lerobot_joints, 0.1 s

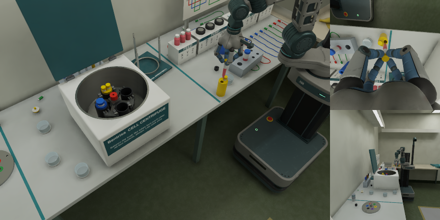R joints 48 -17 1 116 1 62 9, 437 -289 243, 0 -1 -100, 76 -65 0, 17, tips 0 -16 156, 18 0 155, 0 20 156, -18 0 155. Torso joints 591. Base. Camera 1267 300 1053, -39 -51 -77, -78 62 -1
{"j1.pos": 48.1, "j2.pos": -16.7, "j3.pos": 1.4, "j4.pos": 116.0, "j5.pos": 0.7, "j6.pos": 62.5, "j7.pos": 8.8, "grip.pos": 10, "thumb_x.pos": 0.0, "thumb_y.pos": -16.0, "thumb_z.pos": 155.6, "index_x.pos": 17.9, "index_y.pos": 0.0, "index_z.pos": 155.5, "middle_x.pos": 0.0, "middle_y.pos": 19.5, "middle_z.pos": 155.8, "ring_x.pos": -17.7, "ring_y.pos": 0.0, "ring_z.pos": 155.4, "t1.pos": 591.1, "forward.pos": 0.0, "left.pos": 0.0, "turn_left.pos": 0.0}

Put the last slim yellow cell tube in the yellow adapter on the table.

{"j1.pos": 48.0, "j2.pos": -16.6, "j3.pos": 2.1, "j4.pos": 116.5, "j5.pos": 0.7, "j6.pos": 61.3, "j7.pos": 8.9, "grip.pos": 1, "thumb_x.pos": 0.0, "thumb_y.pos": -9.8, "thumb_z.pos": 152.7, "index_x.pos": 8.0, "index_y.pos": 0.0, "index_z.pos": 150.6, "middle_x.pos": 0.0, "middle_y.pos": 8.4, "middle_z.pos": 150.8, "ring_x.pos": -7.8, "ring_y.pos": 0.0, "ring_z.pos": 150.5, "t1.pos": 591.0, "forward.pos": -0.2, "left.pos": 0.0, "turn_left.pos": 0.0}
